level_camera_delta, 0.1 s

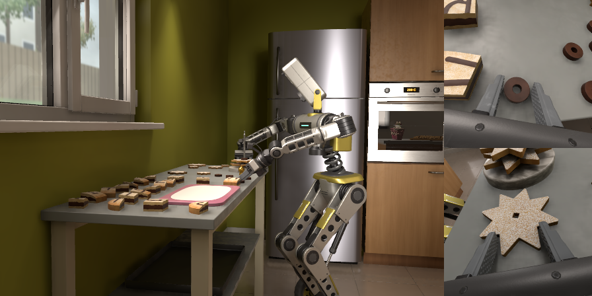R 138 236 2566, 3 53 -85, -100 0 -4, 60. L 85 235 1879, -68 64 34, 45 0 89, 41. Base. Camera 1072, 0 5 100, 100 -1 0

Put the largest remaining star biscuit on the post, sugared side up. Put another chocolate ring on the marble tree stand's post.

R500503500500500500497 L500502500500500500497
